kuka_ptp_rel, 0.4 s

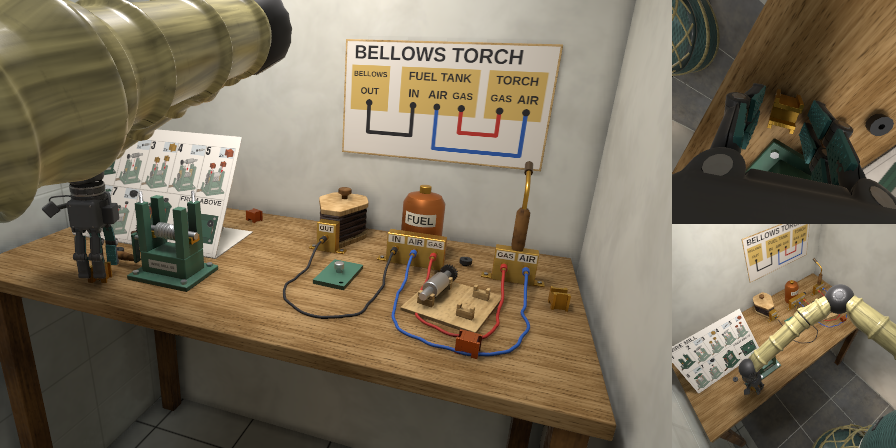R joints 101 2 59 87 104 61 -28, 704 197 38, 0 0 -100, 96 29 0, 54. Torso joints 670. Base. Camera -70 -508 474, 91 23 -34, 26 -97 3

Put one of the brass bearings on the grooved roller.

PTP_REL {A1 -0.08, A2 0.03, A3 0.05, A4 -0.02, A5 -0.01, A6 0.04, A7 -0.55}
GRIP(21.0)
